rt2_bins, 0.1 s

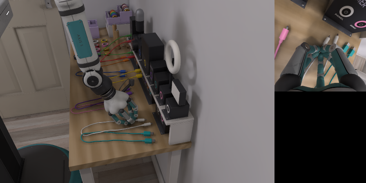R 586 -200 15, 49 -9 -87, -43 -89 -15, 9, tips 0 -14 144, 11 -4 143, 8 10 144, -5 10 143, -10 -5 143. Base. Camera 469 -896 682, 16 78 -60, 97 -22 -2

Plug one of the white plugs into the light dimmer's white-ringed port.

0 127 128 129 128 128 128 225 128 128 128 128 128 128 128 128 129 127 129 129 127 127 129 128 128 128
